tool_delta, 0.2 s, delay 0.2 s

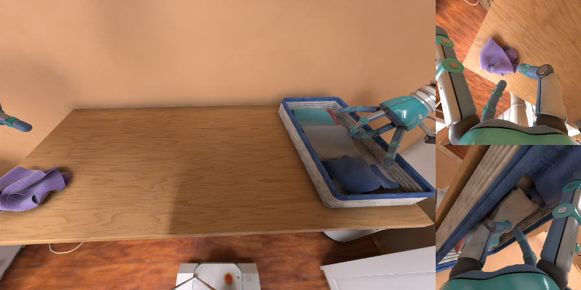R 379 301 305, -60 80 0, -80 -60 -3, 7, tips 0 -1 120, 98 0 106, 0 19 123, -98 0 106. L -434 195 212, 0 100 0, 8 0 100, 30, tips 0 30 123, 98 0 107, 0 -14 123, -99 0 106. Base. Head 0 48. Camera 355, 0 74 67, 100 0 0

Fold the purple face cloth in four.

R500499496500500500504t500500500i502500498m500504501r500500500 L500500500500500500501t500500500i500500500m500500500r500500500 B500500500 E500500
